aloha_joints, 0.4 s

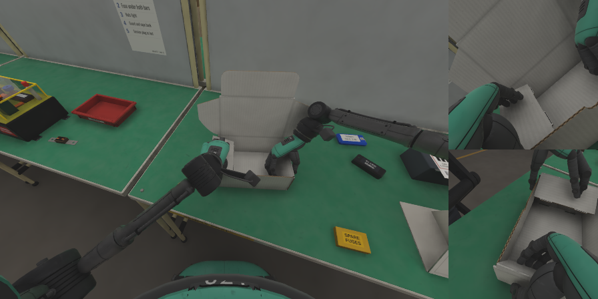R joints 74 50 -91 83 116 -75 -52, 408 -197 37, -44 -13 -89, 6 98 -17, 32, tips 15 25 124, 21 68 126, 4 74 125, -12 76 122, -27 73 109. L joints 18 21 -49 123 -11 -78 45, 430 6 76, 24 -3 -97, -95 17 -24, 96, tips 16 9 123, 21 -104 125, 4 -106 125, -12 -107 121, -28 -104 102. Torso joints 281. Base. Head 0 46. Camera 114 0 530, 63 0 -77, 0 -100 0
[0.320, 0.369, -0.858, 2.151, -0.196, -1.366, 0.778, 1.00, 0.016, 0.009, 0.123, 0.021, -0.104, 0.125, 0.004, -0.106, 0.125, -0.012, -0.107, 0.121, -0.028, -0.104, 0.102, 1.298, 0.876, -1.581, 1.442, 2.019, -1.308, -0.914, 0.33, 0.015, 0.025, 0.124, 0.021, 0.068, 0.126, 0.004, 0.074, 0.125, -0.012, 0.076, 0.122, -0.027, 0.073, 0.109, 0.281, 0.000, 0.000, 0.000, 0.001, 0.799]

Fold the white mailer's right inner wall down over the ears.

[0.323, 0.361, -0.840, 2.113, -0.153, -1.388, 0.774, 0.87, 0.015, 0.007, 0.123, 0.021, -0.106, 0.125, 0.000, -0.093, 0.128, -0.013, -0.105, 0.123, -0.028, -0.104, 0.102, 1.190, 0.922, -1.478, 1.359, 2.208, -1.326, -1.163, 0.13, 0.015, 0.034, 0.122, 0.021, 0.062, 0.124, 0.004, 0.071, 0.124, -0.012, 0.074, 0.122, -0.028, 0.072, 0.109, 0.280, 0.000, 0.000, 0.000, 0.003, 0.799]
